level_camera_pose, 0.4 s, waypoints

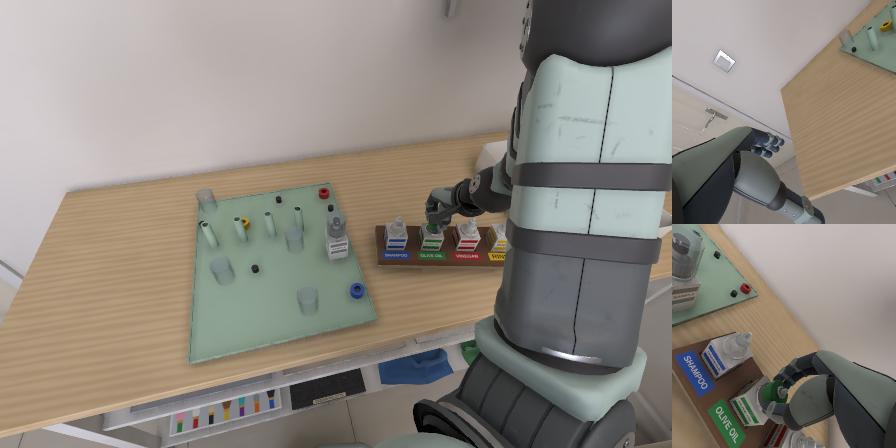R 212 496 442, 0 100 -1, -15 1 99, 21, tips 13 22 104, 20 56 105, 6 56 105, -8 35 49. L -494 394 84, 0 100 0, 54 0 -84, 81, tips 13 10 103, 18 -89 104, 3 -89 105, -11 -90 102. Base. Head -33 48. Camera 598, 0 75 66, 100 0 0
R553624361500600499485501599021t500500500i500500500m500500500r500500500 L377599271500600500554500416081t500500500i500500500m500500500r500500500 B500500500 E500500

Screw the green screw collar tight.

R553624360500600499558501582007t503519494i499491498m500490496r500500499 L376599271500600500554500416081
